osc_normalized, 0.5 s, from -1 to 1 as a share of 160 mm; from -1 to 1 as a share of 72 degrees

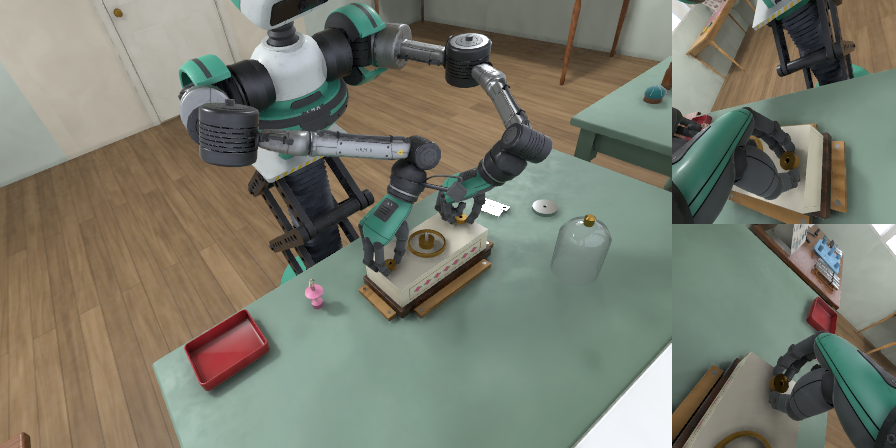R 519 -103 92, 0 0 -100, 2 -100 0, 19, tips 15 28 125, 24 62 126, 6 62 125, -10 41 66, -21 39 59. L 518 91 91, 0 0 -100, 85 53 -1, 20, tips 15 -25 124, 24 -61 126, 7 -61 126, -10 -40 66, -21 -39 60. Base. Camera 966 -426 674, -68 35 -64, 56 81 -16

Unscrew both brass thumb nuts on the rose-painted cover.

[0.005, 0.000, 0.003, 0.001, 0.001, 0.502, 0.96, 0.013, 0.123, -0.029, -0.008, -0.026, -0.013, 0.000, -0.017, -0.017, 0.000, 0.000, -0.019, 0.009, 0.000, -0.023, 0.008, -0.001, -0.001, 0.004, -0.006, 0.492, 0.96, 0.003, -0.116, -0.031, -0.011, 0.043, -0.018, -0.005, 0.037, -0.022, 0.000, 0.004, -0.015, 0.007, 0.002, -0.016, 0.000, 0.000, 0.000]
